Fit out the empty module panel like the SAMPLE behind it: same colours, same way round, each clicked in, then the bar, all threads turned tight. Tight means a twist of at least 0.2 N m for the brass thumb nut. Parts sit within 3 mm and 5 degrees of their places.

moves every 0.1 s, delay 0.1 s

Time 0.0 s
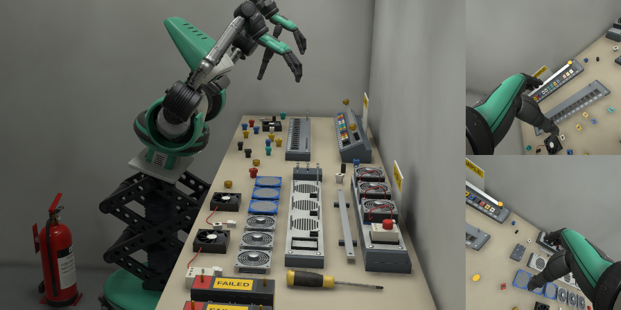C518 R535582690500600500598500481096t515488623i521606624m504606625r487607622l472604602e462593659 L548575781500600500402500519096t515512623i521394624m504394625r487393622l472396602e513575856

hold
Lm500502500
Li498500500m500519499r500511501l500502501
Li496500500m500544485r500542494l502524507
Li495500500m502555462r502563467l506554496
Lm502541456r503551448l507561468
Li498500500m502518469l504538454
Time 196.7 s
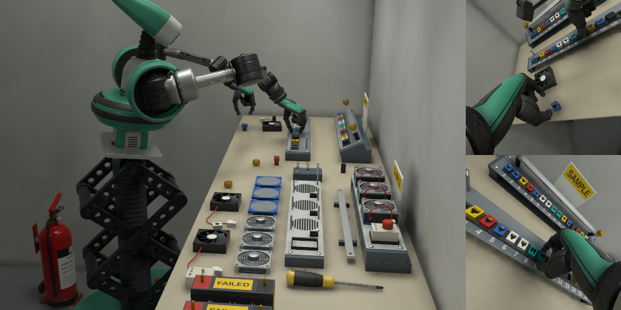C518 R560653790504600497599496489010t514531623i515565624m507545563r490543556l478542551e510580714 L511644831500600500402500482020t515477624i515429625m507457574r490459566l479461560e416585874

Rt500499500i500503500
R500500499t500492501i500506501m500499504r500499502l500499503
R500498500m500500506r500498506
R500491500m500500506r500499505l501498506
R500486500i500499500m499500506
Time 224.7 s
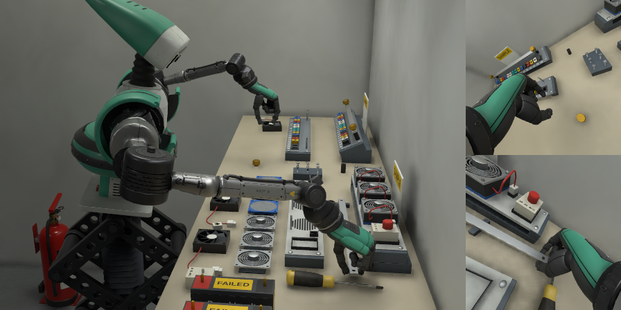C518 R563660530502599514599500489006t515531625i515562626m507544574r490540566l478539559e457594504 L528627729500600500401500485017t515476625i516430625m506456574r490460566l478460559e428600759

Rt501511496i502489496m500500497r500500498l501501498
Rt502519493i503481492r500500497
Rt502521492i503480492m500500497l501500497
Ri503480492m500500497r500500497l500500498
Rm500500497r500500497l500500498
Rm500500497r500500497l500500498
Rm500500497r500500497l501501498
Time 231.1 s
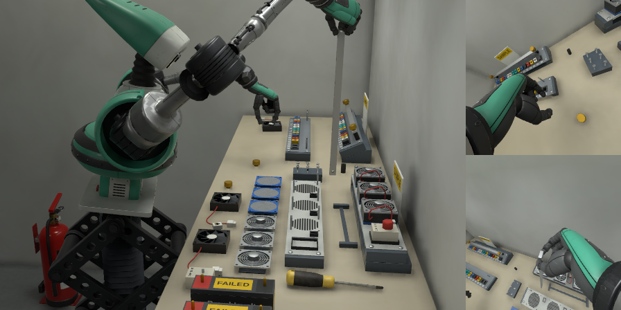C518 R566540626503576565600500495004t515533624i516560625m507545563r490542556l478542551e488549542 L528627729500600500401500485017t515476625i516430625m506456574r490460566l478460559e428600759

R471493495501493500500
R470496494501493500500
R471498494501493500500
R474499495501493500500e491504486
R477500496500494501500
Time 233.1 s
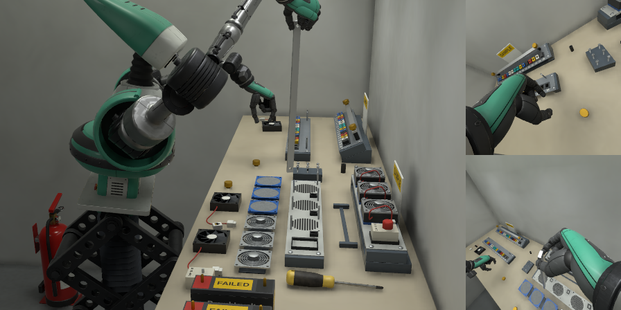C518 R539538628489574566599500516004t516533624i516560625m507545563r490543556l478542551e479553537 L523627735500600500401500484017t515476625i516430625m506456574r490460566l478460559e422600765

B486524509
B483528510
B481531510
B480534512
B479536513
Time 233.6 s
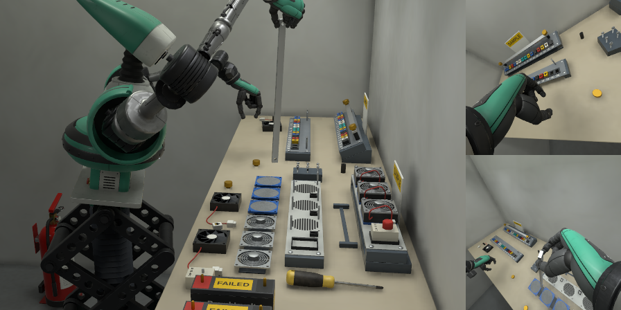C518 R530538645487574566598500519004t516533624i516560625m507545563r490543556l478542551e472553553 L510627752500600500402500481017t515476625i516430625m506456574r490460566l478460559e407600779

B477538514
B475540514
R499499500t502520493 B474542515
B474544515
B473545516
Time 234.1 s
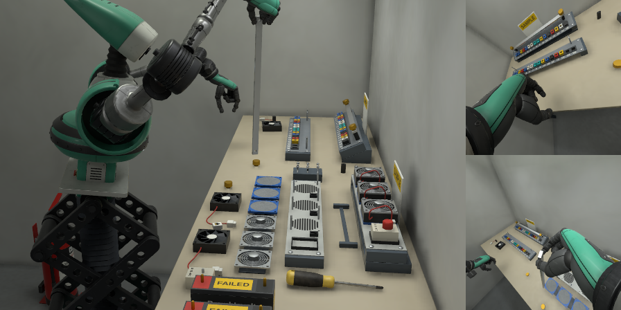C518 R514538671483574565597500524004t516533624i516560625m507545563r490543556l478542551e462553576 L489627776500600500403500475017t515476625i516430625m506456574r490460566l478460559e384600799

B472546516
B472547517
B472547517
B472547517
B472547516
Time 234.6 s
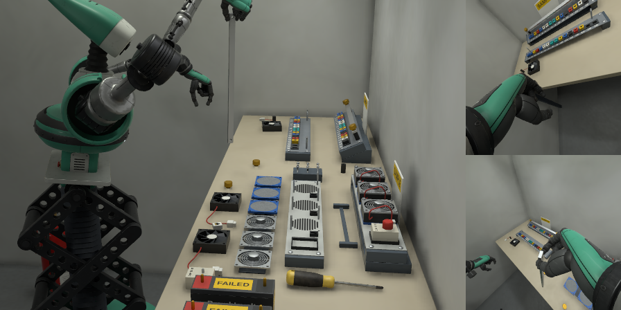C518 R495538700480574564595500530004t515533624i516560625m507545563r490543556l478542551e448553602 L464627804500600500405500470017t515476625i516430625m506456574r490460566l478460559e357600819

B472547516
B472546516
B473544516
B474543515
B475541515
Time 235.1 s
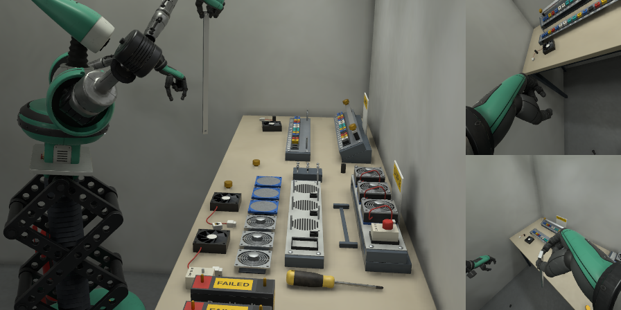C518 R474538727476574562593500536004t515533624i516560625m507545563r490543556l478542551e434553626 L437627829500600500407500464017t515476625i516430625m506456574r490460566l478460559e330600838

B476539514
B478537513
B480535512
B481532511
B483529510
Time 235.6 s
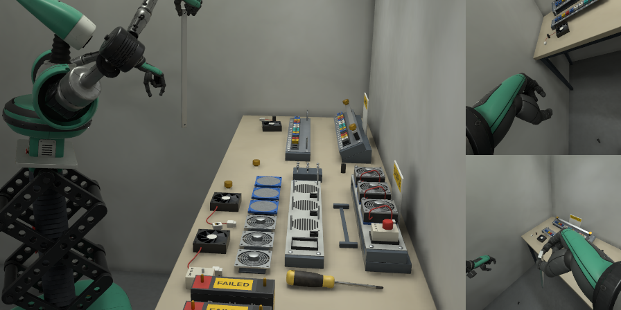C518 R456538748473574561592500540004t515533624i516560625m507545563r490543556l478542551e421553645 L414627848500600500409500460017t515476625i516430625m506456574r490460566l478460559e308600851

B484526509
B486523508
B488519507
B491516506
B493512505
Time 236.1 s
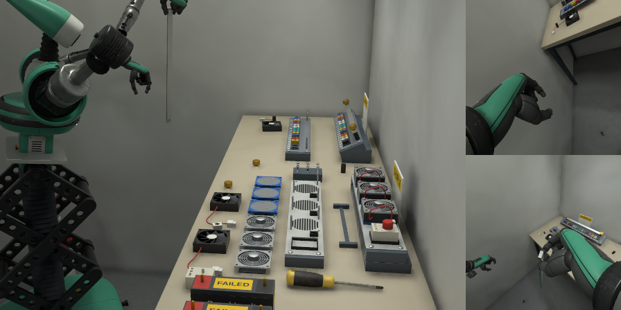C518 R444538761471574560590500543004t515533624i516560625m507545563r490543556l478542551e413553656 L399627859500600500410500457017t515476625i516430625m506456574r490460566l478460559e294600859

B495508503
B498505501
hold
hold
hold
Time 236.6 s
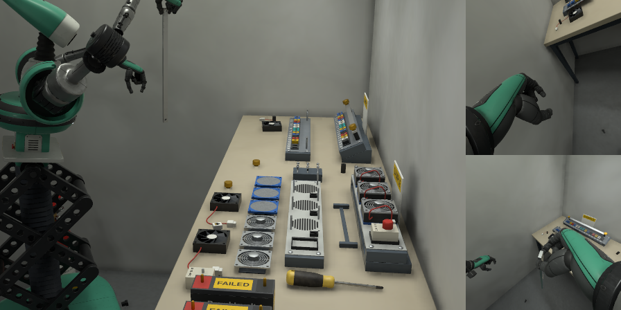C518 R442538764471574560590500544004t515533624i516560625m507545563r490543556l478542551e411553658 L396627862500600500410500456017t515476625i516430625m506456574r490460566l478460559e291600860

hold
hold
hold
hold
hold
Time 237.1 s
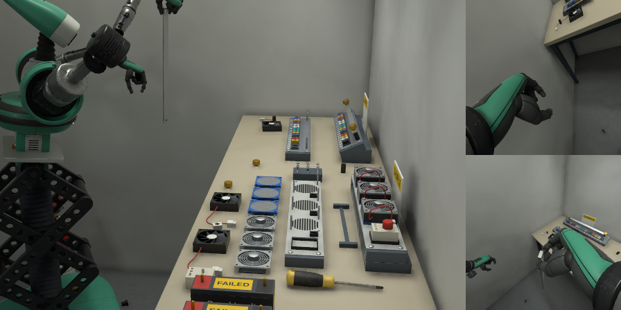C518 R442538764471574560590500544004t515533624i516560625m507545563r490543556l478542551e411553658 L396627862500600500410500456017t515476625i516430625m506456574r490460566l478460559e291600860

Lt503499500i499497500
Lt526487498i500481500m499499513r500500502l500500501
Lt546467486i503454492m497477542r499493531l500501513
Lt548449470i508439478m496427547r494454554l494482539
Lt524440457i509452477m499397515r494409537l484442540
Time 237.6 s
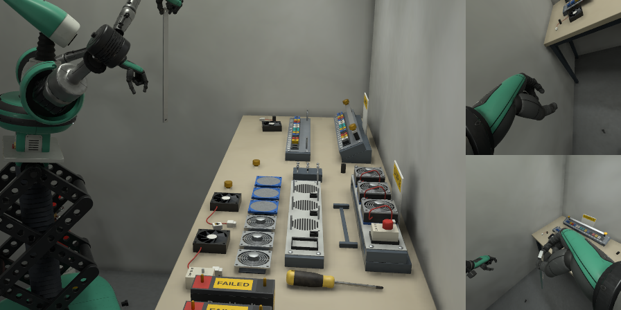C518 R442538764471574560590500544004t515533624i516560625m507545563r490543556l478542551e411553658 L396627862500600500410500456018t552456619i516398623m505448605r488460585l479462567e291600860

Lt495448460i508475484m501418489r495406503l478419512
Lt485469476i505491492r495440478l485436488
Lt491489492i503493493m501489491l496470482
Lt494498500i501495494m500494493r499492492l502492492
Lt497499501l501497497
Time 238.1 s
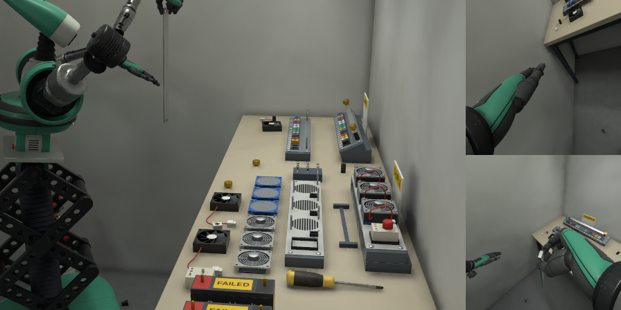C518 R442538764471574560590500544004t515533624i516560625m507545563r490543556l478542551e411553658 L396627862500600500410500456027t559397574i526360600m504351607r483359601l459380589e291600860

L500501499t497499500m500497497
L499503499t499499499r500499499l500499499
L499506498500499501500r500499498
L499511496499498502500
R499500501 L498517494499498503500
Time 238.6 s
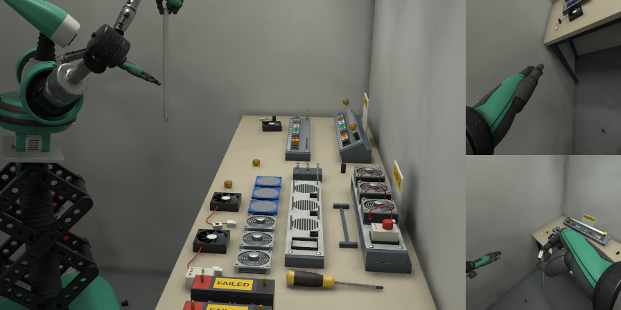C518 R442538764471574560590500544004t515533624i516560625m507545563r490543556l478542551e411553658 L396628861499600500410499455029t555396574i527357597m504346602r483355598l460377585e291600860

R499503503 L497523492498497503500r500499498
R498508507501499500500 L497529490498497504500
R497513512502498501500 L497535488498496504500
R496519517502497502500 L497539487497495505500
R496526523503496502500 L496542486496495506500r499497497
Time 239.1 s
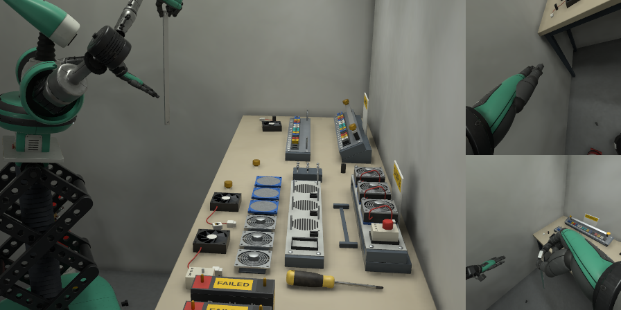C518 R441542768469573561589500545004t515533624i516560625m507545563r490543556l478542551e413555659 L394643856493600496414492450029t555396574i527357597m504346602r483357601l460377585e292600861

R494532529503495502500 L496544485496495506500
R493537534504495502500e510508509 L496544485497494505500r499497497
R492540537504494502500e510508511 L496544485497494505500r500498497
R491542537504494502500 L495544485496495505500
R492544538504494503500 L495545485496495505500
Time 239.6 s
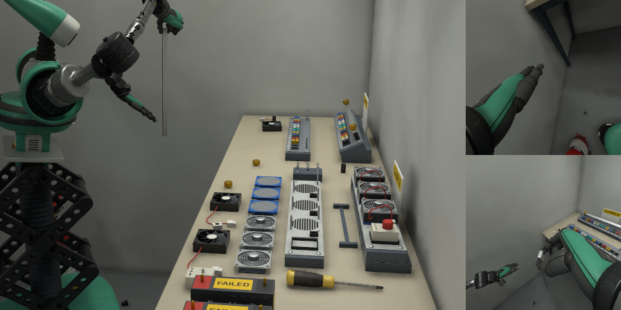C518 R437561784460568561584500554004t515533624i516560625m507545563r490543556l478542551e419560664 L391667848483598488421479443029t555396574i527357597m504346602r482355598l460377585e300596863

R492543539505494503500e510509512 L496545486496494505500r500499498e525500506
R492543539504494503500e514513524 L496545485496494505500r500499498e528505505
R492542538504494503500e515517528 L495545485496495505500r500498497e527508504
R492542539504494503500 L495544485496495505500r500498497e528509503
R493543538504495503500 L495545485495494505500
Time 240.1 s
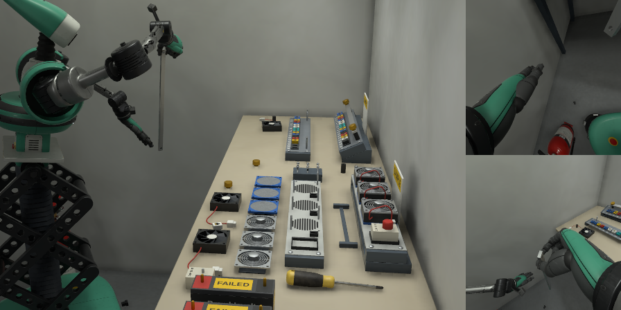C518 R433583805450562561577500563004t515533624i516560625m507545563r490543556l478542551e427568678 L388690840475595479429467437029t555396574i527357597m504346602r483357601l460377585e314598866

R493542539504495503500 L496544485495494505500
R493543539504494503500 L495544486495495504500
R492543539504494504500 L495545486496495504500
R493543539504495504500 L495545486496494504500
R493542539504495503500e500538539 L496543485495494504500e528519493
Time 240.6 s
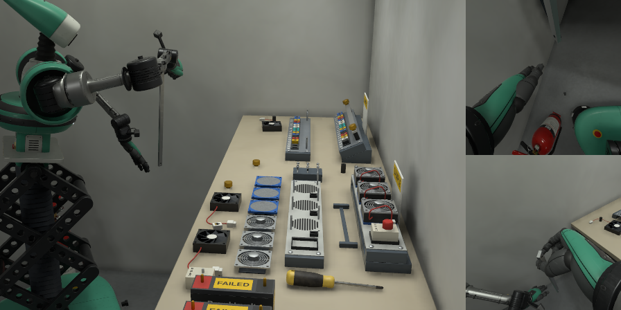C518 R428606826440554558570501572004t515533624i516560625m507545563r490543556l478542551e432585697 L385714832469590468439456434029t555396574i527357597m504346602r483358601l460377585e329607864

R493541537503495503500e495541539 L496540486495495504500e526518492
R494539536503495503500e490543538 L496537488496496503500
R495536532503496503500e487540536 L496532490497496503500
R495530527503496502500 L496526491497496502500
R496523521502497502500 L498520493498497501500
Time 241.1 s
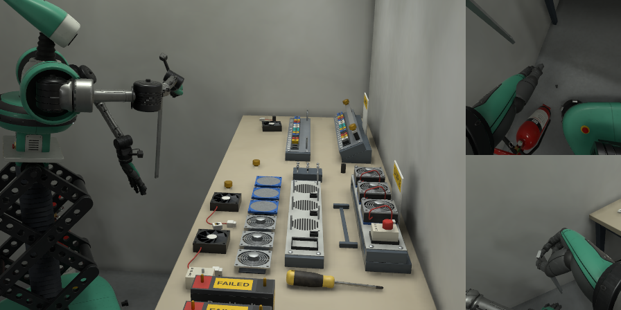C518 R424627844431547555563500578004t515533624i516560625m507545563r490543556l478542551e427606716 L383734825466584459449446433029t555396574i527357597m504346602r483358601l460377585e340616860

R497516515 L499513496499498501500
R498510509501499501500 L499508497
R499504504 L499504498
R500501501 L499502500500500500500
hold
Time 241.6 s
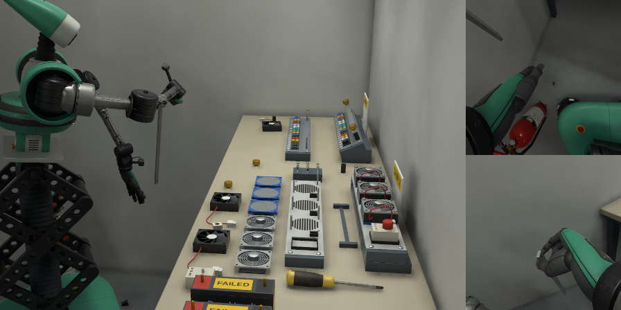C518 R423633850429545554560500580004t515533624i516560625m507545563r490543556l478542551e423611722 L382740823466583456451444433029t555396574i527357597m504346602r483358601l460377585e341619858

hold
R500499500
hold
hold
R499501500 L500500499
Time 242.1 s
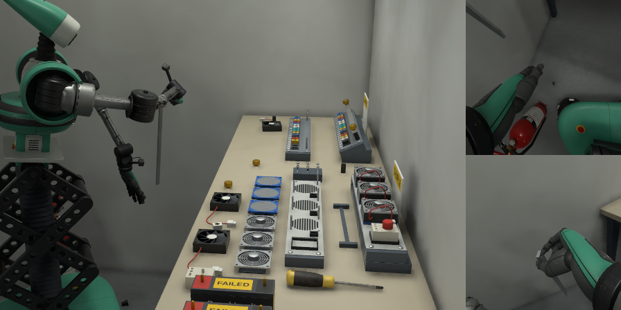C518 R423633850429545554560500580004t515533624i516560625m507545563r490543556l478542551e423611722 L382740823465583456451444433029t555396574i527357597m504346602r483358601l460377585e341619858

R500505500e500510500 L499504499e494509501
R500511500e500522500 L499510500e488520502
R500517500e502531500 L498517500500500501500e486528503
R501520500500500501500e504535500 L500520500e488531503
R502525500e504539500 L499525500e490534503
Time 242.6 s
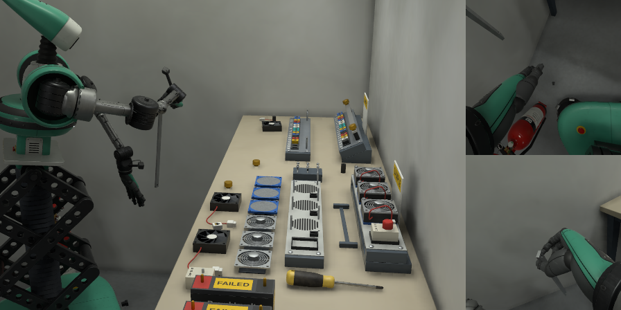C518 R423639850429545553560500580004t515533624i516560625m507545563r490543556l478542551e423623722 L382745823465583456451444433029t555396574i527357597m504346602r483358601l460377585e337630859

R501528500e503541500 L499528500e491536502
R500525500t504521492e505537500 L499525500e493532502
R499521499e506533499 L499522500500500500500e494528503
R499518499e507530499 L500519500e495526504
R500520500e507531500 L499520500e496526504
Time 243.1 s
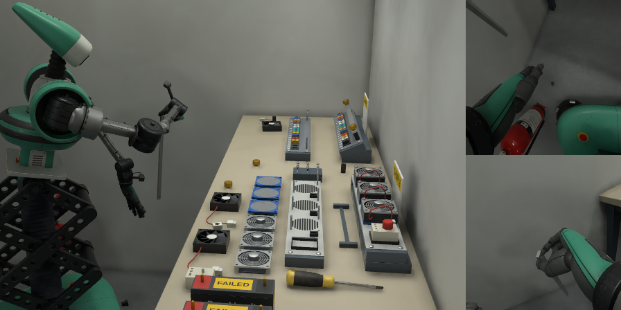C518 R423653850428545554560501580004t515533624i516560625m507545563r490543556l478542551e426642722 L381759823464583456452444433029t555396574i527357597m504346602r483358601l460377585e333646860

R500521500e507532501 L500521500e496527504
R500521500500500501500e507532500 L500521500e496527504
R500520500e507532500 L500521500e496527503
R500520499e507532501 L500520499e497526504
R500520499e507533501 L499521500499500501500e497526504
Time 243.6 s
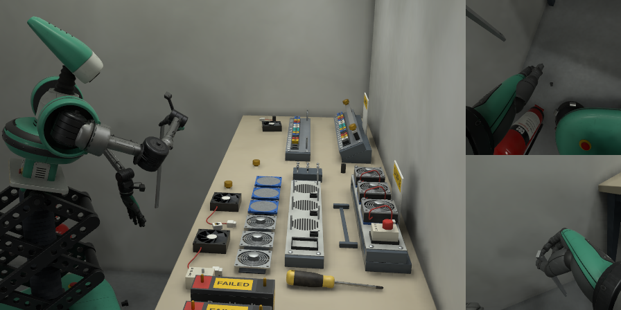C518 R424664850428544554560501580004t516533624i516560625m507545563r490543556l478542551e429659722 L381770823464582456452444433029t555396574i527357597m504346602r483358601l460377585e331660862

R500519500e507532502 L500519500e497526504
R499520500e507533502 L500520500500500500500e497526504
R499519500e507534502 L500520500e497525504
R499519499e507534503 L500520500e498526504
R499519500e506535503 L500520500e498526504
